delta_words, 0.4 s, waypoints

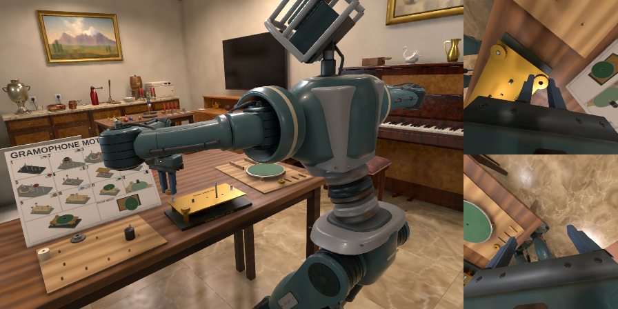R 391 297 1227, 0 100 -1, 100 0 7, 101. L -232 375 908, 0 100 1, -86 -1 51, 27. Base. Camera 1272, -2 28 96, 100 6 0

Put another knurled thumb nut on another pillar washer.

L right 4 down 3 away 6 close 5 B500500500
